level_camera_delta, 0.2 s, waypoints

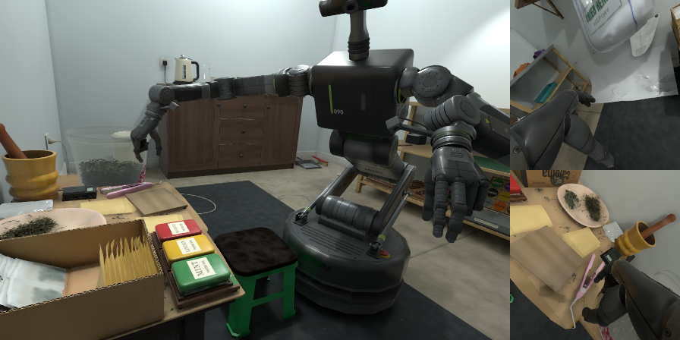R -361 253 957, 14 98 17, -65 22 -73, 35, tips 15 13 124, 15 81 125, 6 43 74, -9 40 66, -21 39 60. L 330 194 430, -7 98 -16, 37 18 91, 96, tips 14 13 123, 24 -106 124, 6 -106 126, -10 -40 66, -22 -40 59. Base. Camera 379, 2 28 96, 100 -8 0

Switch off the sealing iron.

R532471523500500499500t500500500i500500499m500500500r500500500l500499499 L500500500500500500500t500500500i500500501m500500500r500500500l500500500 B500500500
